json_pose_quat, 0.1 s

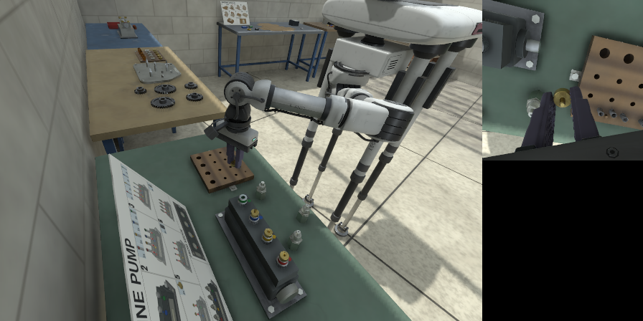R 750 23 159, 0 0 -100, 31 -95 0, 19. Base. Camera 1063 439 596, -49 -60 -64, -81 58 8
{"arm": {"position": [0.750, 0.023, 0.159], "rotation": [0.000, -0.988, -0.157, 0.000], "gripper": 0.019}, "base": [0.000, 0.000, 0.000]}

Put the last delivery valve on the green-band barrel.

{"arm": {"position": [0.769, 0.069, 0.171], "rotation": [0.002, -0.988, -0.158, -0.001], "gripper": 0.009}}
